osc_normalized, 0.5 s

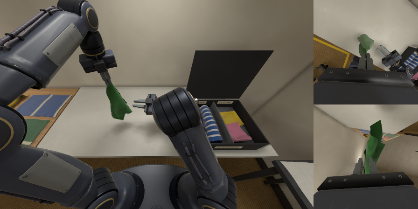R 457 126 229, 21 96 -16, -95 16 -27, 19. L 428 216 407, 8 3 -100, 43 -90 0, 2. Base. Head 0 49. Camera 50 1 686, 66 0 -75, 0 -100 0

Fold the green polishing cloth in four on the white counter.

[0.073, 0.078, -0.039, 0.024, -0.056, 0.387, 0.66, 0.003, -0.001, 0.000, 0.000, 0.000, 0.000, 1.00, 0.000, 0.000, 0.000, 0.000, 0.000]
